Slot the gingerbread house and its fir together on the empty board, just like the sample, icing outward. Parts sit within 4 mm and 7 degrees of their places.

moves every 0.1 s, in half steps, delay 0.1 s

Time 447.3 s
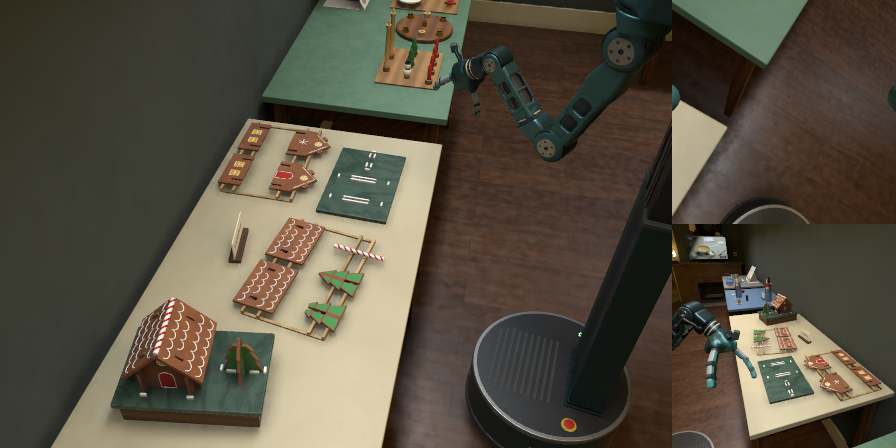C542 R596759687512577562599498483148t500416653i573542653m427542653e644753610

hold
B502500502
B509500506
B519500512
B528500518
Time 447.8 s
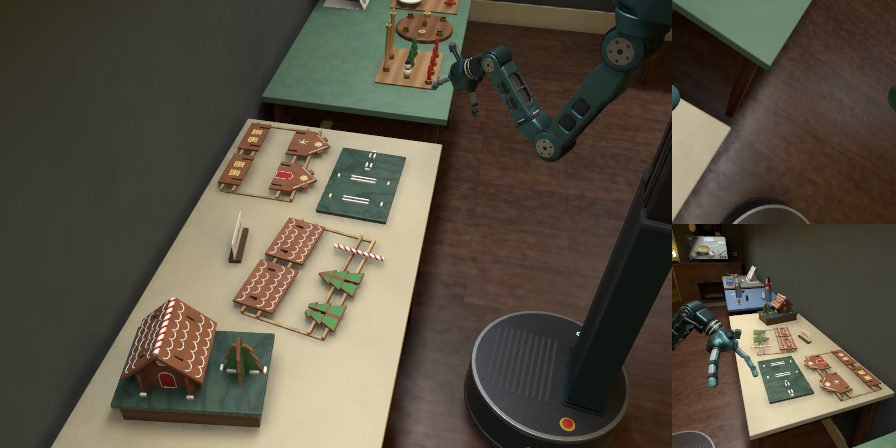C542 R593759687511577563599499485148t500416653i573542653m427542653e643753610

B536501524
R491504502 B544501530
R494502499 B552502533
B558502536
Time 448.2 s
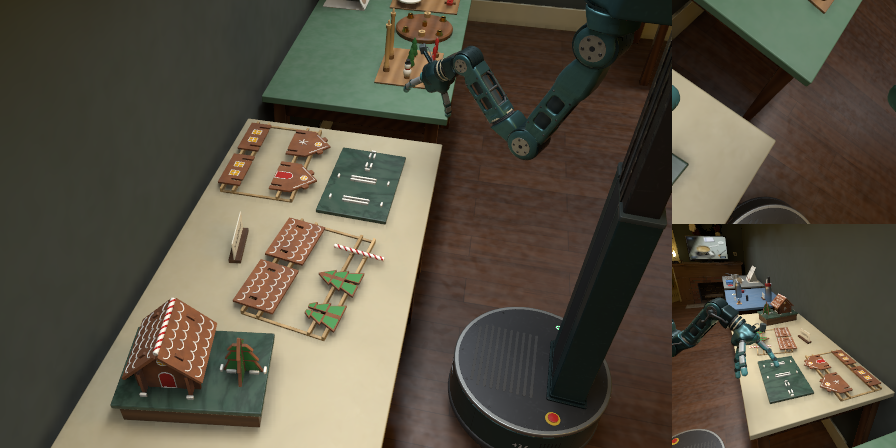C542 R569759685506577563600498492148t500416653i573542653m427542653e627753612

B562502539
B566503542
B569503545
B570503544
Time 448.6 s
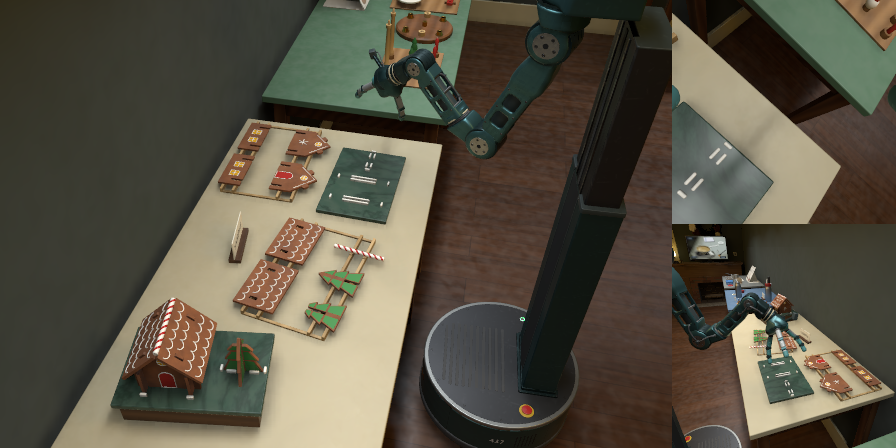C542 R531759678498577563600498505148t500416653i573542653m427542653e598753613

B570503544
B568503544
B566503542
B562503539
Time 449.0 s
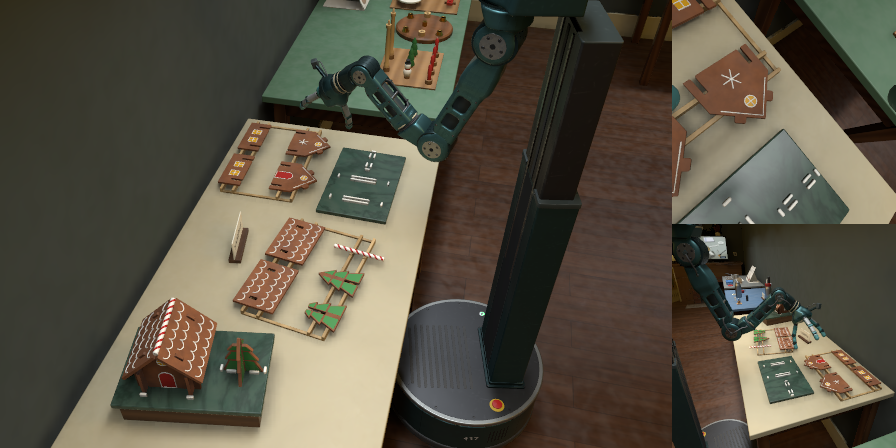C542 R491760666490577563598498518148t500416653i573542653m427542653e566753610

B558502536
B552502531
B545502528
B537501524
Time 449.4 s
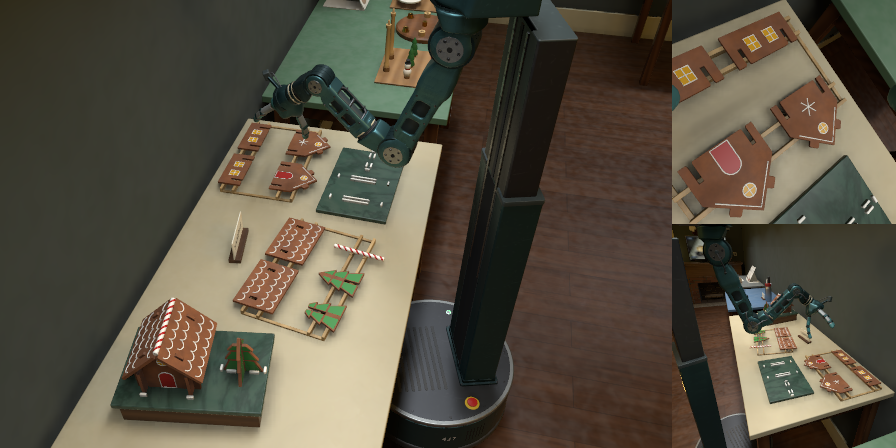C542 R459760652484577561596498528148t500416653i573542653m427542653e540753604

B528501517
R507496502 B520501512
B510501506
hold
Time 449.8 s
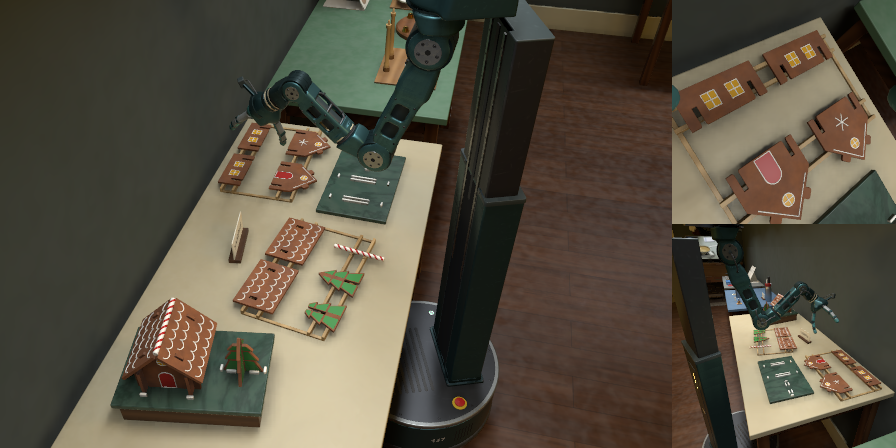C542 R446760644481577561594498533148t500416653i573542653m427542653e526753600

hold
hold
hold
hold
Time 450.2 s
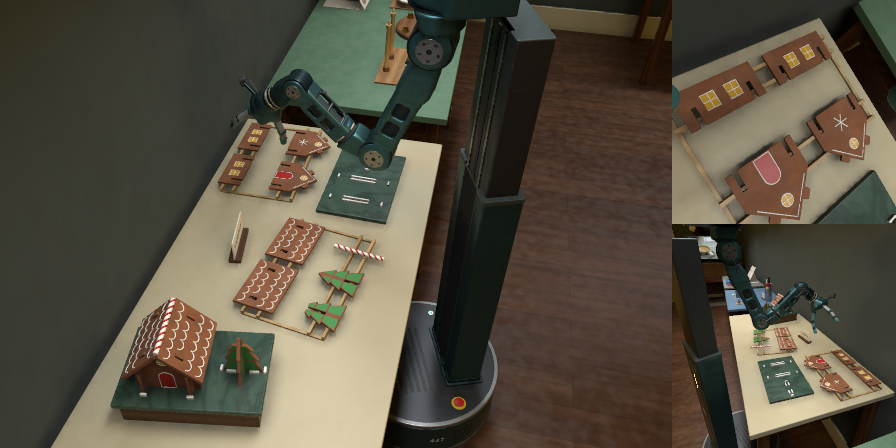C542 R447759645480577560594498533148t500416653i573542653m427542653e526753600

hold
hold
hold
hold
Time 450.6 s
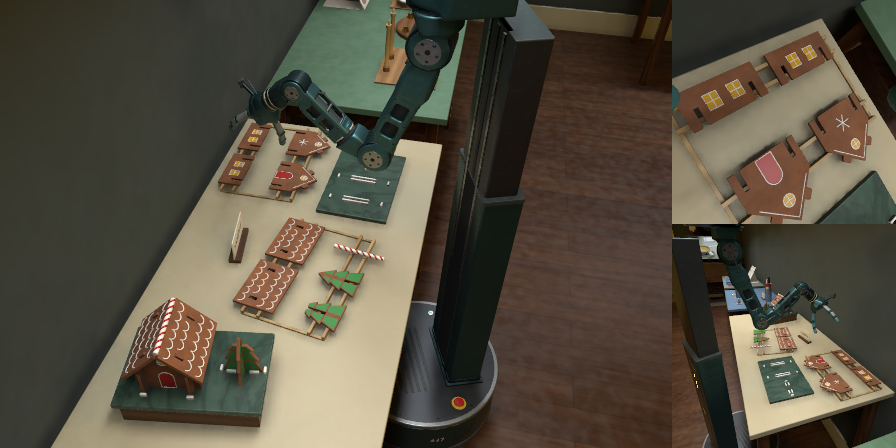C542 R446759645480577560594498533148t500416653i573542653m427542653e526753600

R498502501500498500500 B500500500
R497506502498496501500t500503500i498499500m502499500
R495508504498494501500t500508500i493496500m507496500
R495510507497494502500t500512500i490494500m510494500
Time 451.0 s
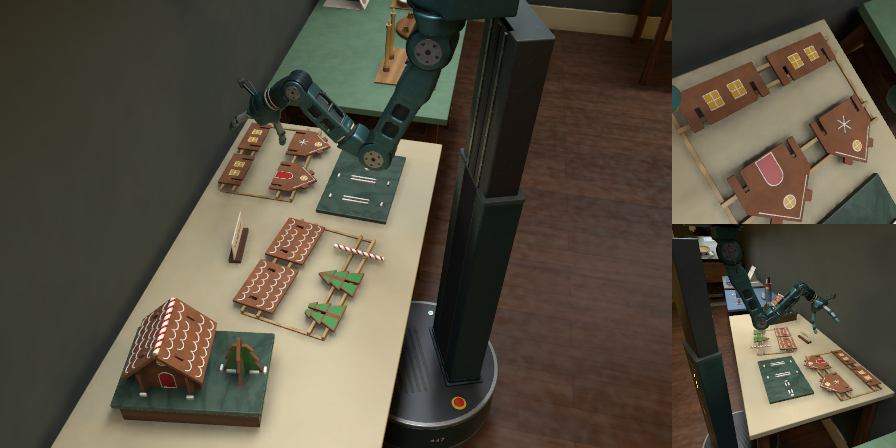C542 R446760645479578560594499535148t500418653i571541653m429541653e526753600

R492514509494492502500t500510500i491495500m509495500
R493518511494490502500t500507500i491495500m509495500
R490520510495488504500t500505500i491495500m509495500
R490520510495488504500t500505500i491495500m509495500
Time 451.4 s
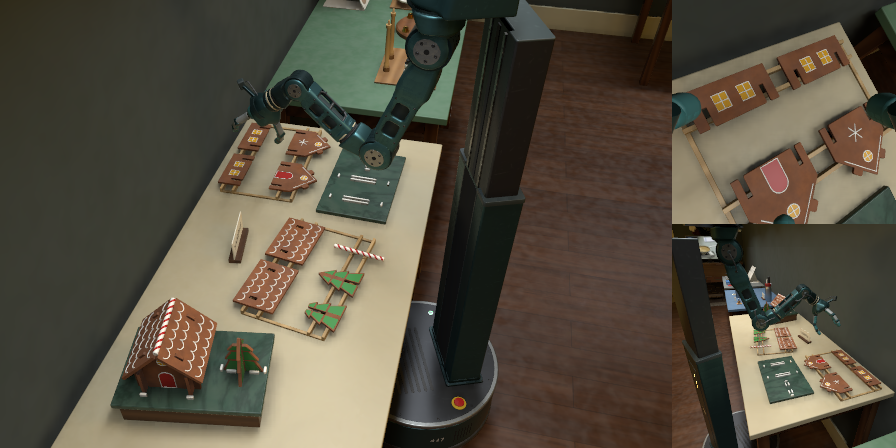C542 R444763647474579555591502541120t500431653i559534653m441534653e527753602

R490520510494488502500t500506500i491495500m509495500
R490520510495488504500t500507500i491495500m509495500
R490518510495488504500t500508500i490494500m510494500
R492518509495490504500t500508500i490494500m510494500
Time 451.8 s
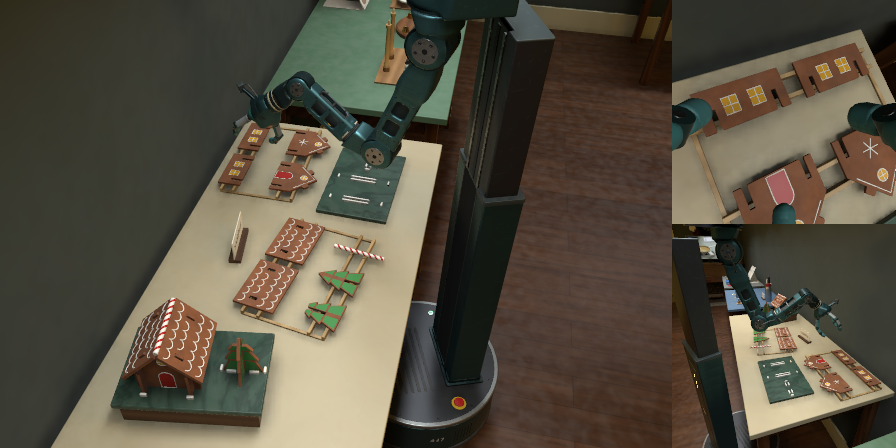C542 R442767649468580550588505548101t500437653i549528653m451528653e528753604

R492520509495490504500t500508500i490494500m510494500
R491520507495488504500t500508500i490494500m510494500
R489520509495488504500t500508500i489494500m511494500
R489520509495488504500t500511500i489494500m511494500
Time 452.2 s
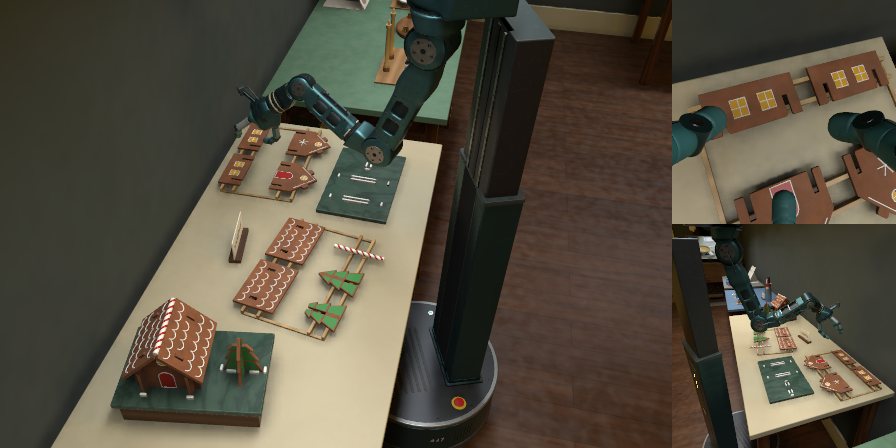C542 R439772650461581544583510555072t500449653i535520653m465520653e529753605

R492520509495488504500t500512500i494496500m506496500
R492518509495490507500t500513500i495497500m505497500
R492520509495490507500t500513500i496498500m504498500
R493520508495488504500t500503499i494497498m506497498
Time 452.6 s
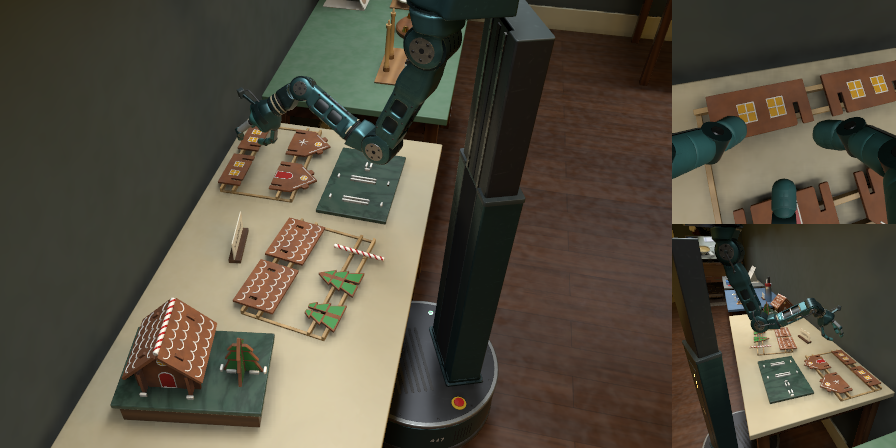C542 R437776652455581537577515562048t500464653i527515653m473515653e529753607

R493520508495488504500t500509497i486492495m514492495
R493522508494490505500t500503499i498499499m502499499
R493522508494490505500t500509498i494496497m506496497
R495522507495490504500t500500501i507504502m493504502
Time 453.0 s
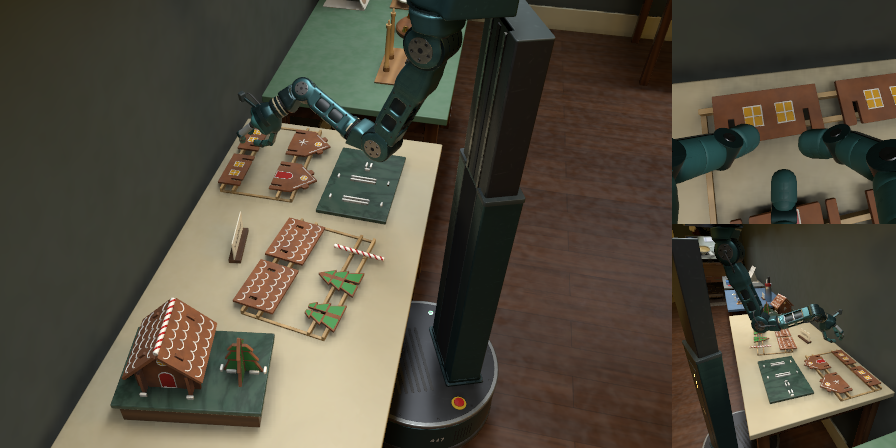C542 R435781654450581530572520567030t500472651i518511650m482511650e529752610

R497522505495490504500
R497522505495492504500
R497522505495492504500
R495522504495492504500
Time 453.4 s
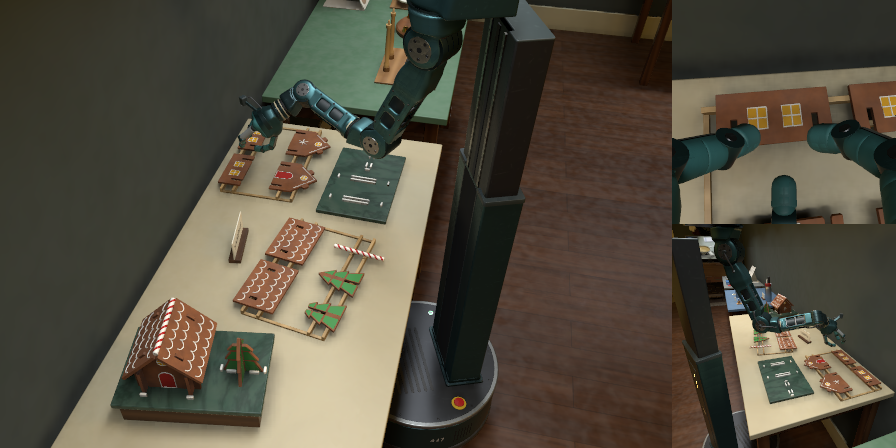C542 R434786655445580524566524571038t500473652i524514652m476514652e528752612

R495524504495494504500
R495524504498494504500
R497522502498494504500
R496522501498496504500
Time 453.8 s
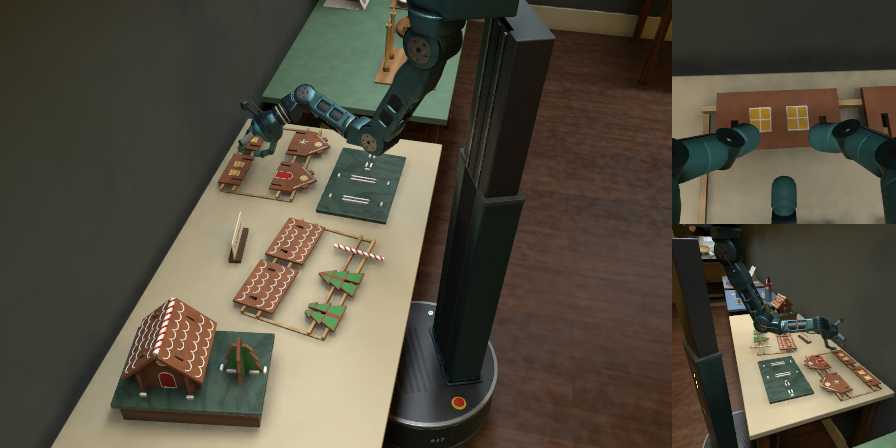C542 R433791655442579519562528574039t500472652i524514652m476514652e528751614

R496524501497496502500
R495524504497496502500
R495524504498496504500
R496522501
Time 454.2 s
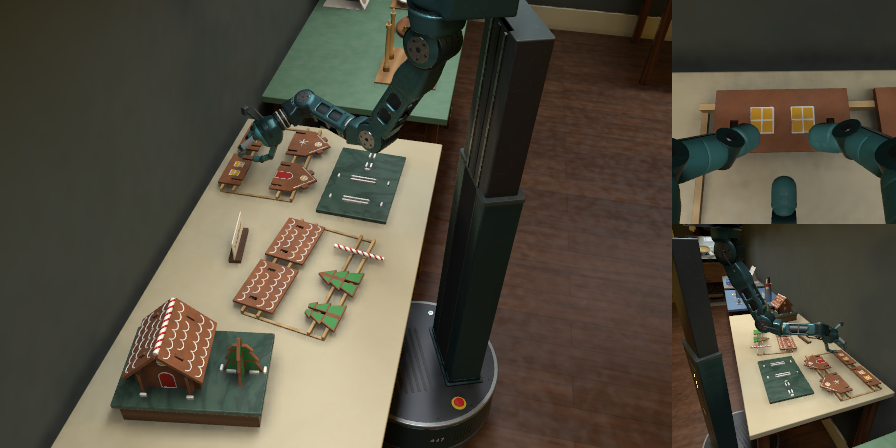C542 R432796656440578515559531575039t500472652i524514652m476514652e526750616

R496520501500498503500
R496516501500498503500
R498512501501498502500
R499508498
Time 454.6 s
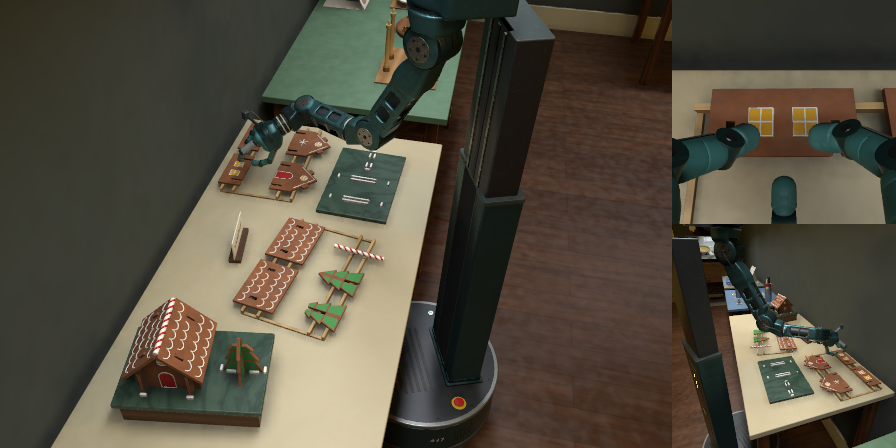C542 R431800656438577514557532576039t500472652i524514652m476514652e525749617

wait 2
R500500500
hold
R498502501
R496510501
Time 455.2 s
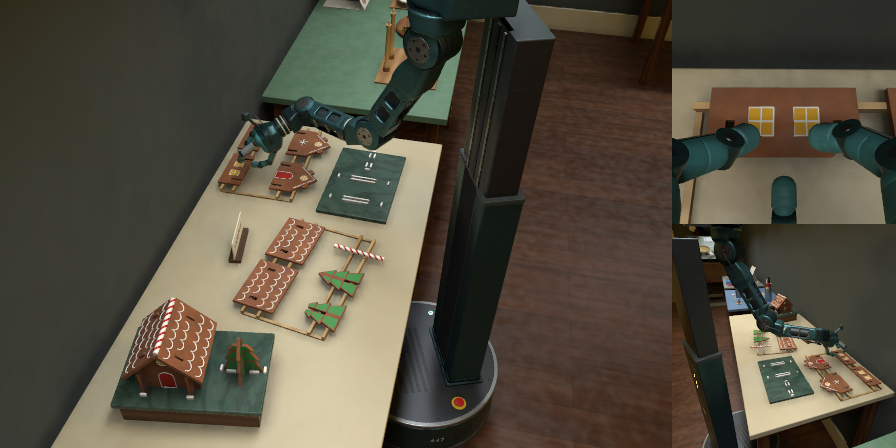C542 R431801656437577514557532576039t500472652i524514652m476514652e525749618

R493518501
R488528501
R487534503
R490532503
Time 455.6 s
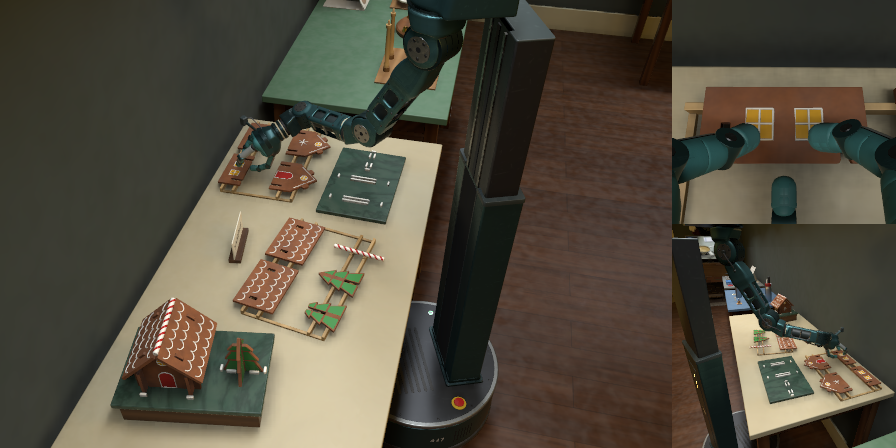C542 R429805656437577514557532576039t500472652i524514652m476514652e523747619

R491526502
R493518501
R493510501
R491506502
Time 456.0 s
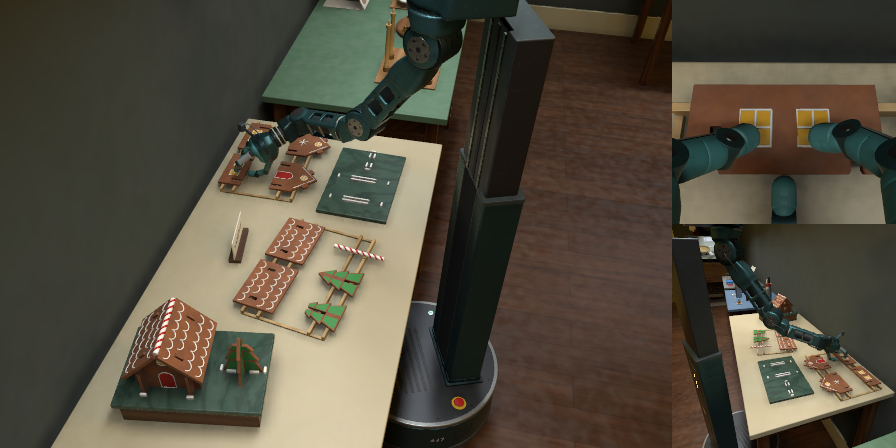C542 R427811657437577514557532576039t500472652i524514652m476514652e519744622

R491504502
R491502502
R491500502
R496498501
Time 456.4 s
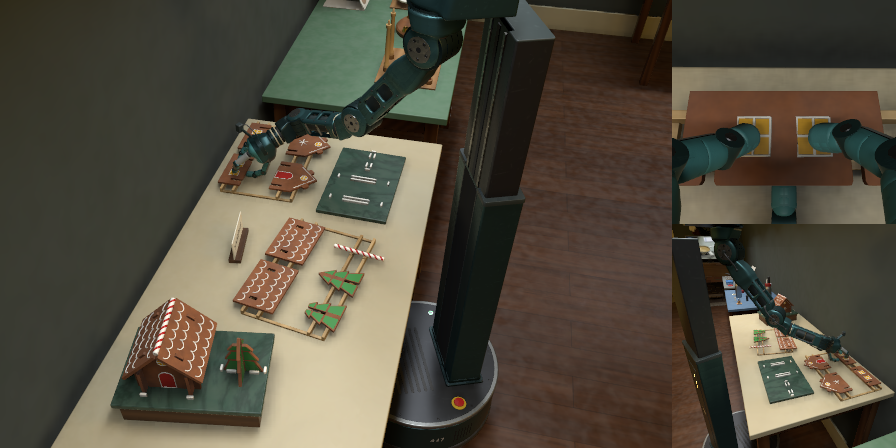C542 R425811657437577514557532576039t500472652i524514652m476514652e516742624

R500494500500500503500t500502501i499499501m501499501
Rt500507501i494496501m506496501
R502498499500500500500t500512500i490494500m510494500
R500498500t500513500i489494500m511493500
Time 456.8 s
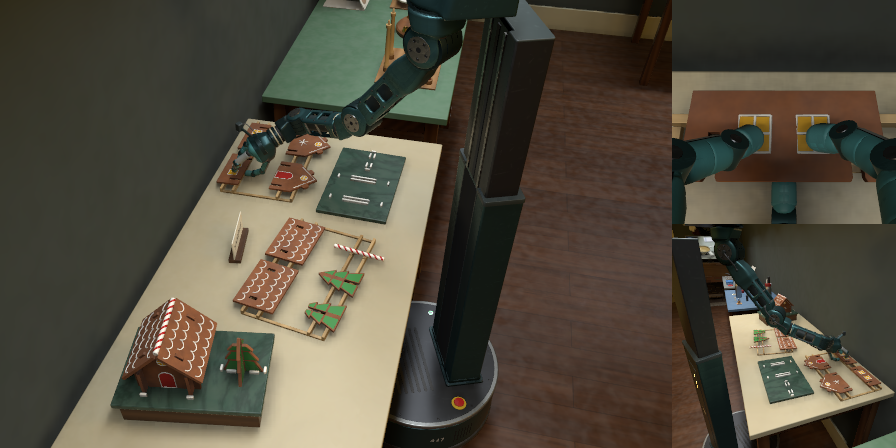C542 R425810657437576514556533576032t500477653i521512653m478513653e516742624

Rt500501499i498499499m503498498
Rt500500497i496498496m506496495
Rt500501497i495497495m509495494
hold
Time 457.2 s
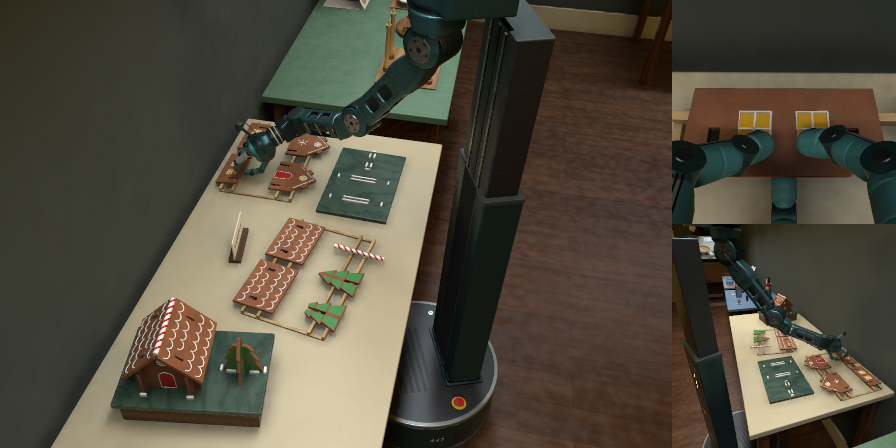C542 R425810657437576514556532576022t500483651i516509651m481511652e516742624

Rt500503499i493496497m509495496
Ri494497498
Rt500502500
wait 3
R500500500t500503498i493496497m512493494
Rt500504498i492495497m513492494
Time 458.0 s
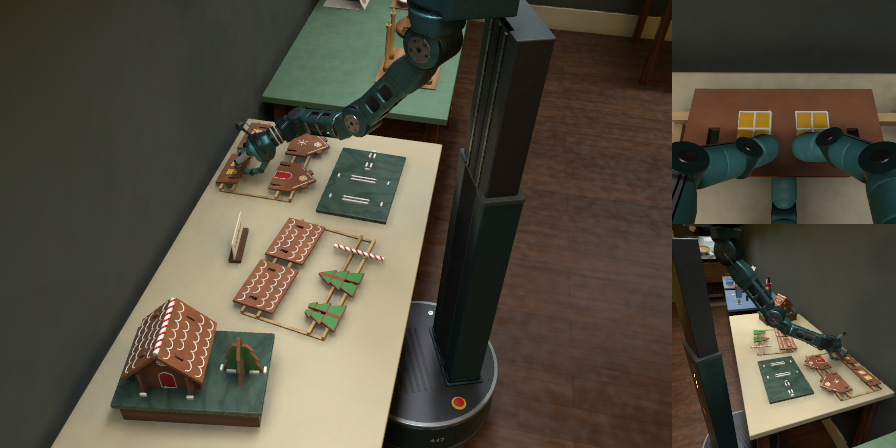C542 R425810657437576514556533576017t500487650i513508650m482511652e516742624

R500498497t500502499i494497498m511494495
R500496497t500501500i493496497m512493494
R500496497t500501500i492496496m513493494
R500496500
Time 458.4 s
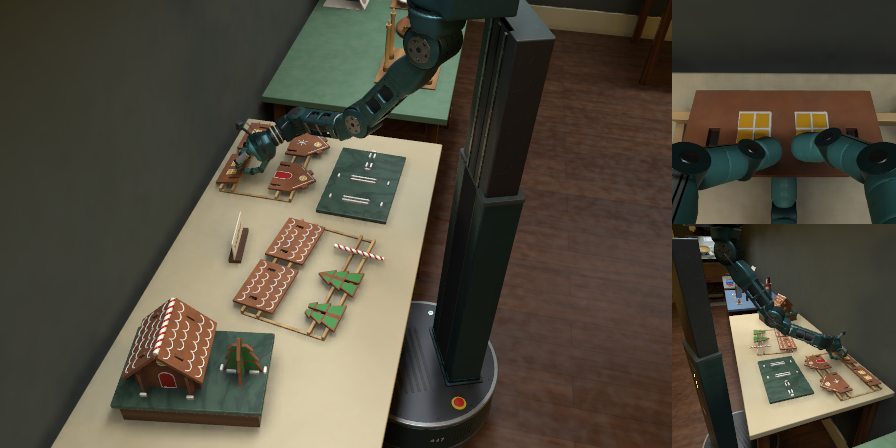C542 R425809657437576514556532576014t500489649i513507650m483510652e517743623

R500496500
R502496499498500501500
R502496499
R500494500
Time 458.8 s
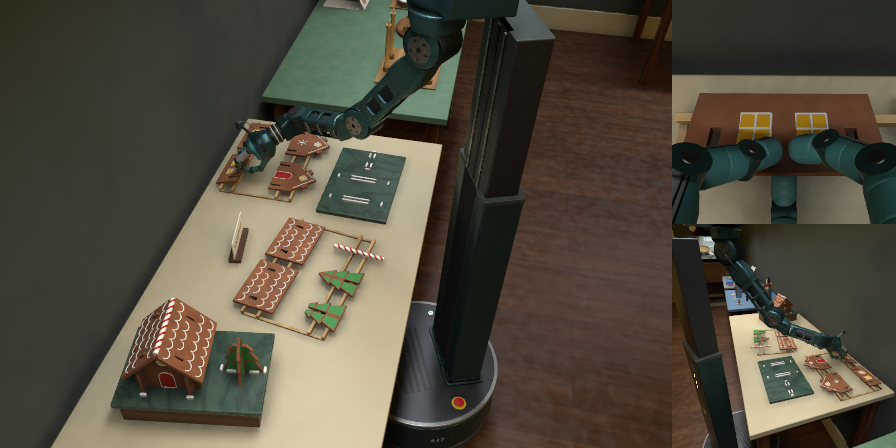C542 R425808657436576514556533576011t500490649i511506649m484509652e518744623

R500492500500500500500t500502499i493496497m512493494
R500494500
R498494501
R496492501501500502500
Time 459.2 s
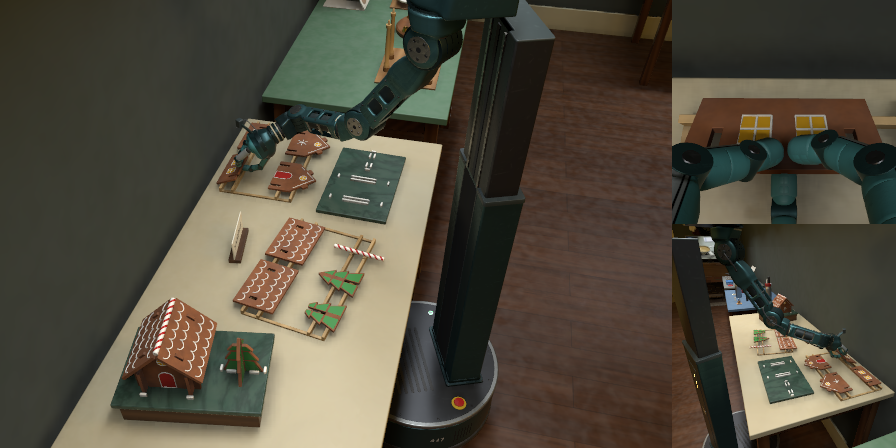C542 R425807657436575514556533576009t500491648i511506649m485508651e518744622

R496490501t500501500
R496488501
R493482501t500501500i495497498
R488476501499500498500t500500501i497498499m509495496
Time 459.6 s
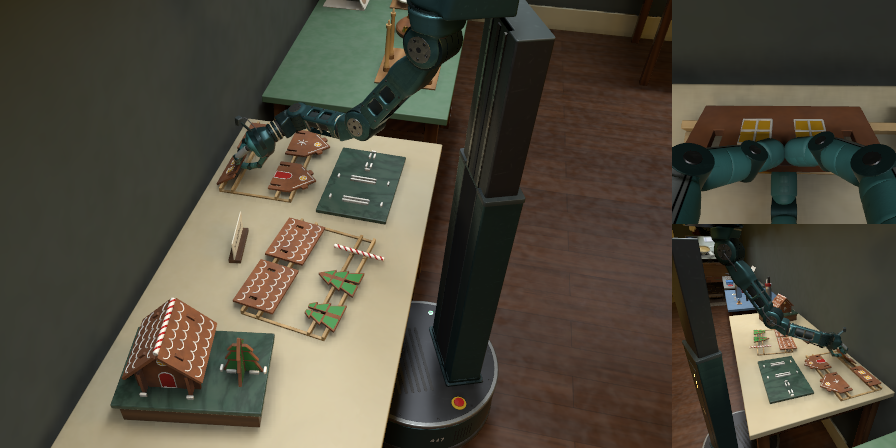C542 R424805657435575515555533576006t500491648i508505648m487508651e518744622

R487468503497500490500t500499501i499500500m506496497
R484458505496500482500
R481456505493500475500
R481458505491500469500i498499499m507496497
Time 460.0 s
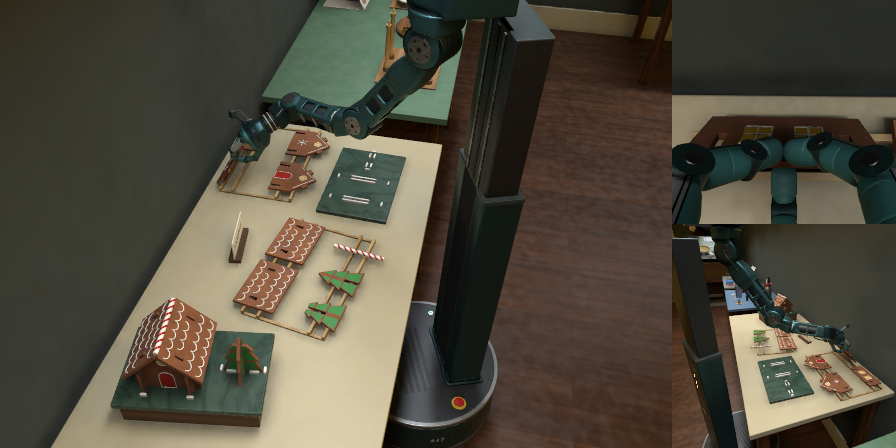C542 R422798658441579513558530576006t500490649i508505649m487508651e516743623

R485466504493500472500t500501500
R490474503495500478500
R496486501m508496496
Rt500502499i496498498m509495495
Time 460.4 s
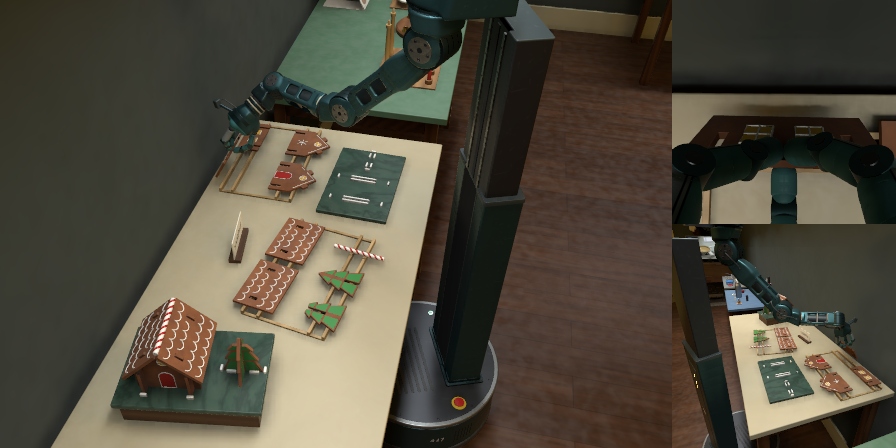C542 R419792658457590509563522575006t500490650i508505649m487508651e507735627

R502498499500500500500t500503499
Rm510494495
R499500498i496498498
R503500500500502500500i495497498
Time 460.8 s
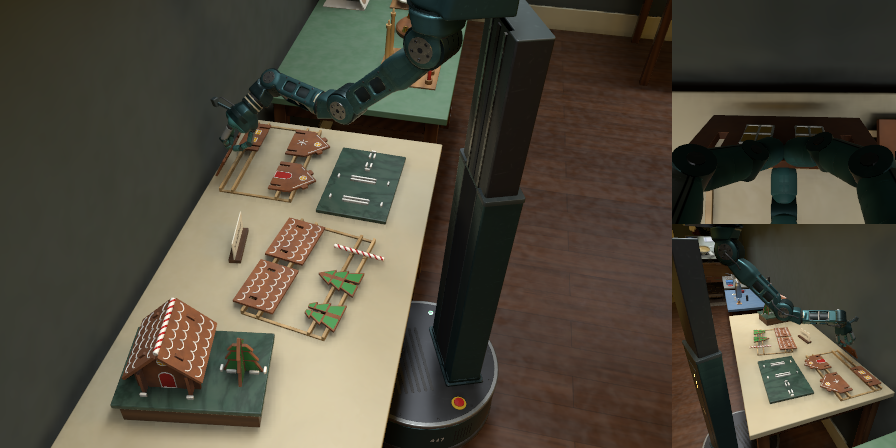C542 R419791658459591509563522574005t500491650i508504649m487507651e506735627

R517494502496506498500
R538486506489512496500t500503498i495497497
R566478509478520492500m511494494
R590474513472528487500
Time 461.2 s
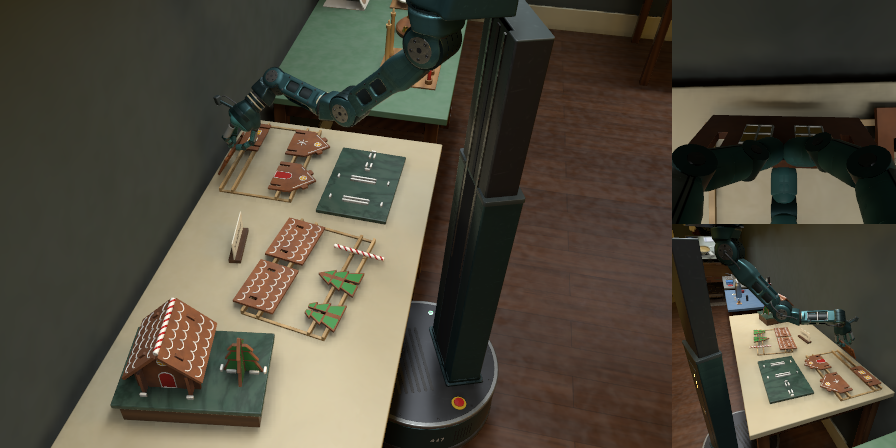C542 R423789659461592507567523571005t500491650i507504649m487508651e509737626

R607478513468534482500i495497497
R615484511467540478500
R619490506466542476500
R619494503466544476500
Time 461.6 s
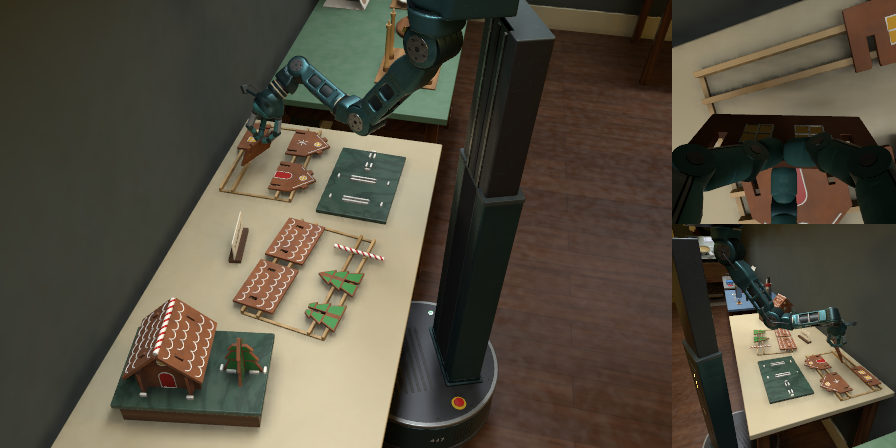C542 R445785661472596494584527546005t500491649i507504649m487507651e521744625

R621496501466544476500
R621496499467544478500
R623498497470544478500
R622500496474544480500
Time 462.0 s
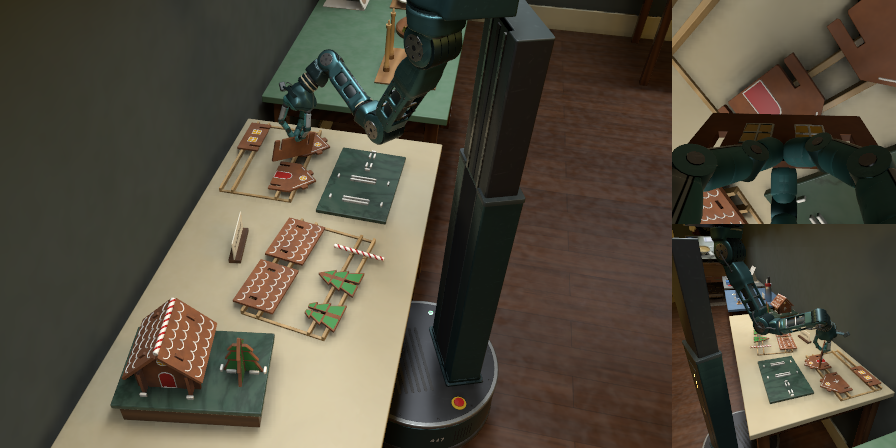C542 R471784661483596477598519510005t500491649i507504649m487507651e533749623

R622500493474544480500
R621500489474544480500
R620504487474546480500
R616512485474548480500
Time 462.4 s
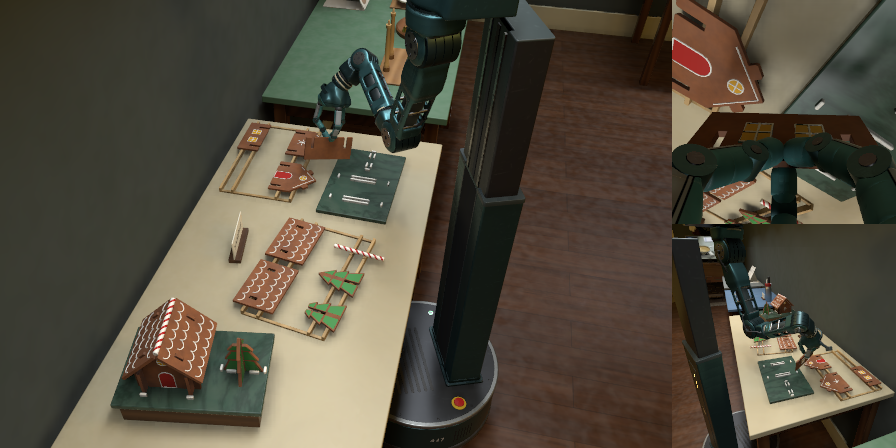C542 R497783659487592464597504475005t500491649i507504649m487507651e544753618

R600524485474548483500
R581532487476546483500
R554534491482536486500
R529530495488524491500
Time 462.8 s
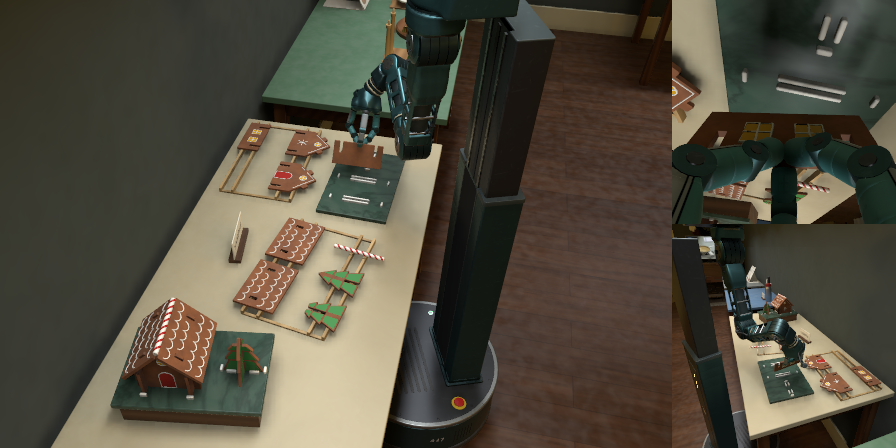C542 R517786656483587453584488447005t500491649i507504649m487507651e551755611

R512518499495512497500
hold
R500500500502500499500
R500500500
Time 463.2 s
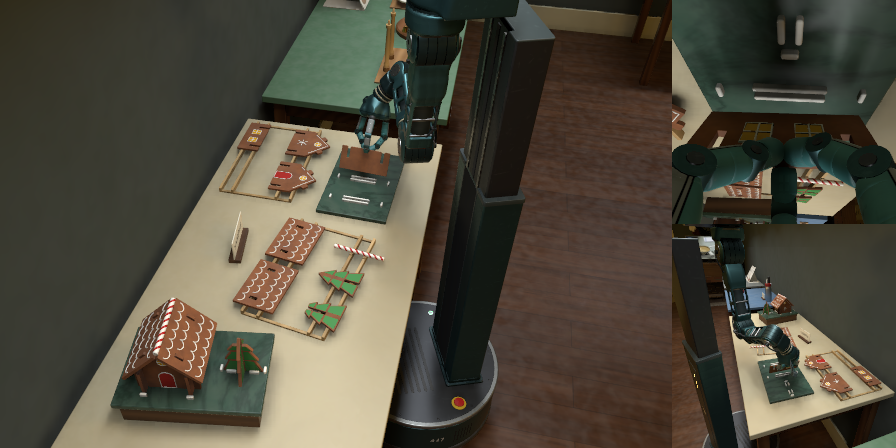C542 R522791655480584450574479436005t500491649i507504649m487507651e552756609

hold
R500504500
R500508500498500501500
R500510500496500501500
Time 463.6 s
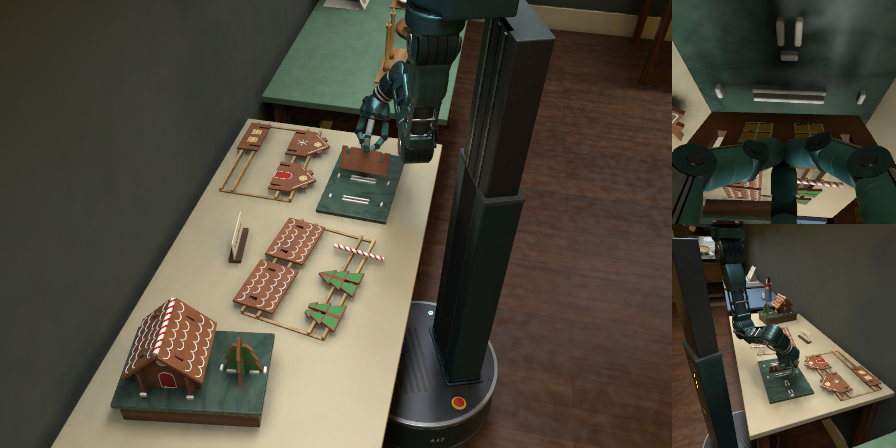C542 R522792655480584450574479436005t500491649i507504649m487507651e552756609

R500510500
R500510500498498501500
R500510500498498501500
R501510502
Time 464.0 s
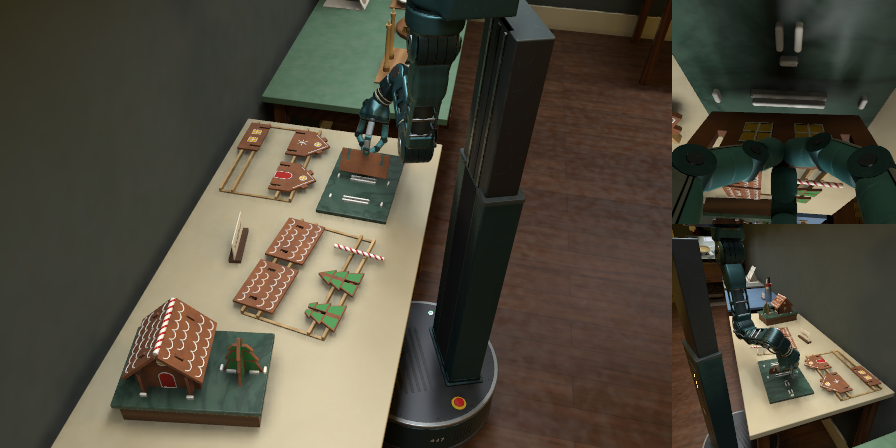C542 R522794655480583448574478437005t500491649i507504649m487507651e552756609

R501510502497500500500
R500510500
R500512500
R502510499
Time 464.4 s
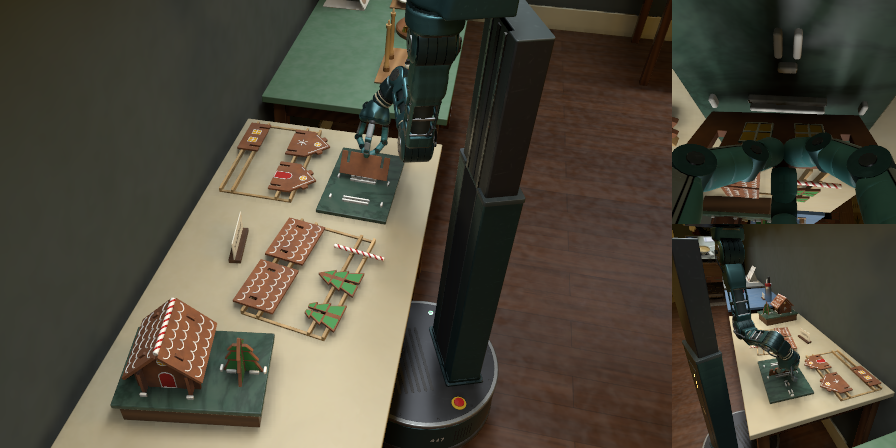C542 R523796655480582447574477437005t500491649i507504649m487507651e552756610

R504506499
R504504499
R504502499500500497500
R500502500501500494500
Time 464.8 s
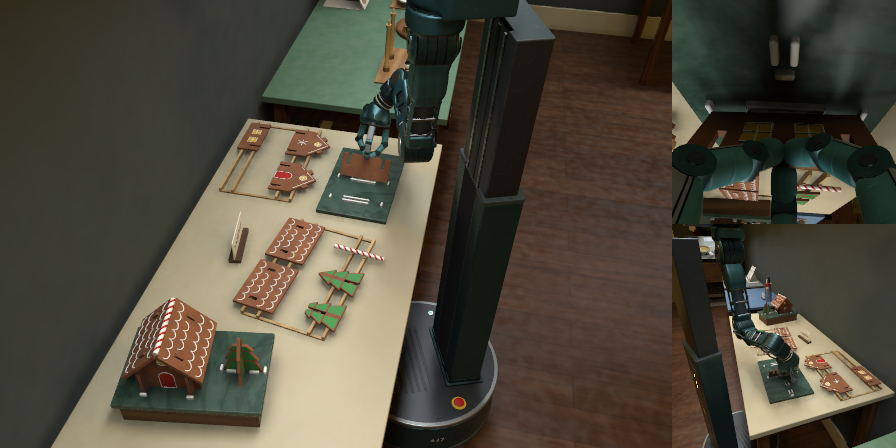C542 R523798655480582447574477437005t500491649i507504649m487507651e552756610

R497500500505498493500
R496498498512500493500
R496496495518500494500
R498494491522500495500
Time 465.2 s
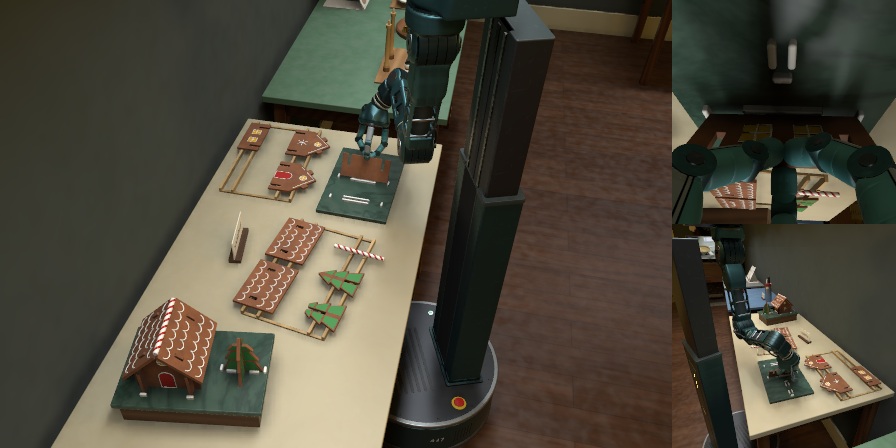C542 R523798655484585450574477436005t500491649i507504649m487507651e552756608

R497494487522500495500
R496494488521500494500
R496496488519500495500
R496496488518500496500
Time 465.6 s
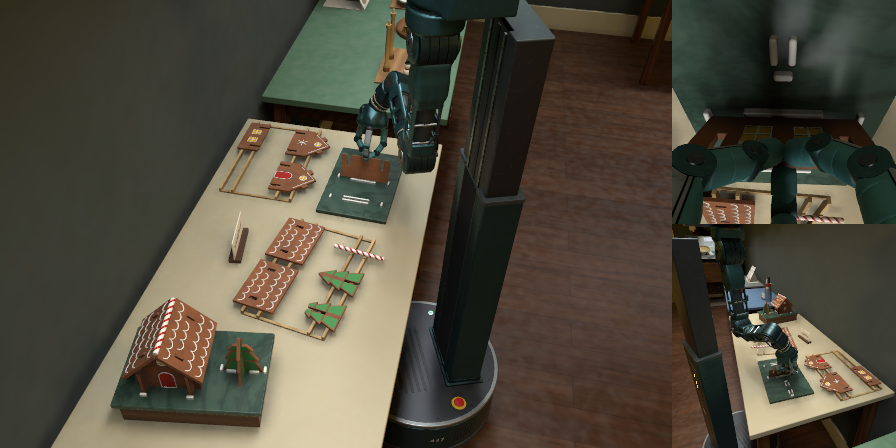C542 R522797653488593464573484433005t500491649i507504649m487507651e552757599

R496498488518500496500
R496498488518500496500
R497500487516500495500
R497500487516500495500
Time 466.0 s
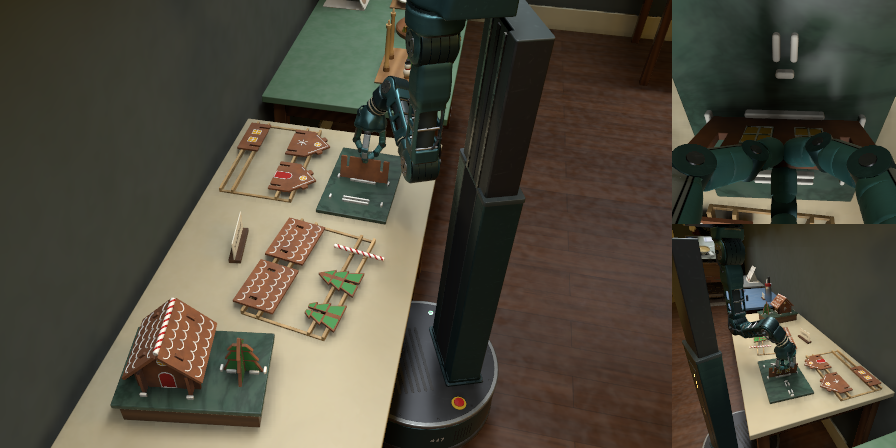C542 R522797651490597477572491432005t500491649i507504649m487507651e554758590

R497500487516500495500
R497502487515500496500
R497502490513500497500
R498502491510500497500
